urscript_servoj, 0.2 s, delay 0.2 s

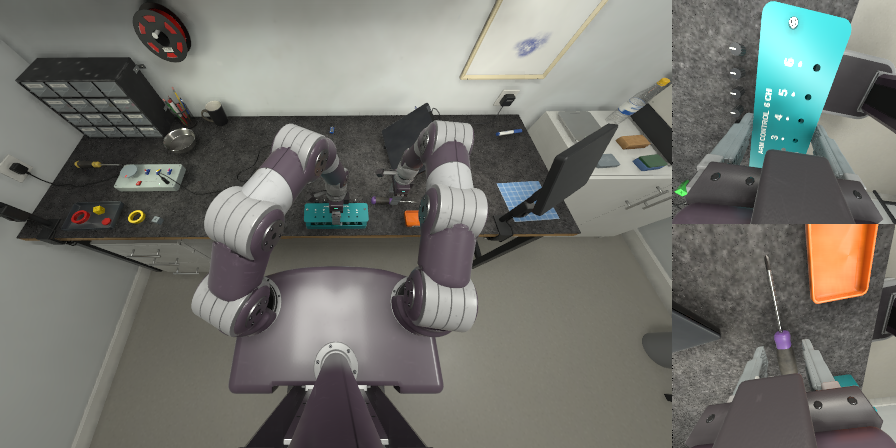R joints 8 62 15 75 6 28 77, 522 -243 55, 1 5 -100, -100 0 -1, 50. L joints -27 44 35 76 0 24 -62, 435 -1 79, 0 0 -100, -100 -1 0, 83. Torso joints 751. Base. Head 0 64. Camera 6 -1 855, 43 0 -90, 0 -100 0
servoj([0.1409, 1.0796, 0.2608, 1.3042, 0.1062, 0.4956, 1.3379]) # right
rq_move(118) # right
servoj([-0.4702, 0.7622, 0.6170, 1.3297, -0.0046, 0.4271, -1.0830]) # left
rq_move(30) # left
set_torso([0.751])
set_base([0.000, 0.000, 0.0000])
set_head([0.0000, 1.1188])

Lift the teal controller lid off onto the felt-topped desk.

servoj([0.1402, 1.0782, 0.2615, 1.3059, 0.1057, 0.4941, 1.3391]) # right
servoj([-0.4428, 0.7165, 0.6222, 1.3647, -0.0037, 0.4320, -1.1115]) # left
rq_move(56) # left
set_base([0.000, 0.000, 0.0001])
